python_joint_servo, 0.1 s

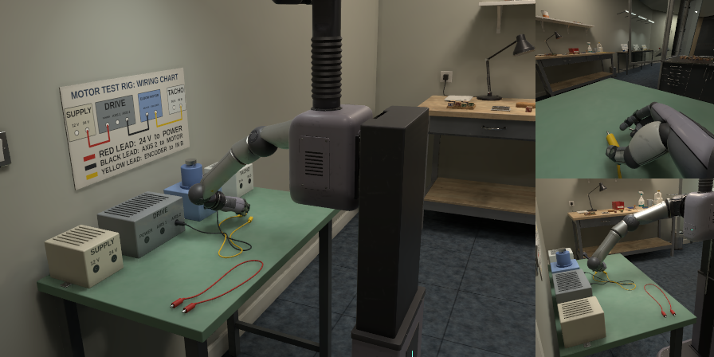R joints 79 17 35 41 92 92 28, 513 -365 32, 23 -73 -65, -95 -31 0, 18, tips 12 19 105, 13 61 105, 6 37 62, -9 34 55. Torso joints 845. Base. Camera -355 1034 660, 45 -84 -30, -88 -47 -3
arm.servo_j([1.377, 0.290, 0.616, 0.709, 1.602, 1.608, 0.484])
arm.gripper.move(0.018)
arm.move_thumb(0.012, 0.019, 0.105)
arm.move_index(0.013, 0.061, 0.105)
arm.move_middle(0.006, 0.037, 0.062)
arm.move_ring(-0.009, 0.034, 0.055)
torso.move(0.845)
base.move(0.000, 0.000, 0.000)

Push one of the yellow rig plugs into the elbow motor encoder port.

arm.servo_j([1.280, 0.248, 0.620, 0.534, 1.603, 1.580, 0.415])
arm.gripper.move(0.019)
arm.move_thumb(0.013, 0.017, 0.104)
base.move(0.000, 0.000, 0.001)
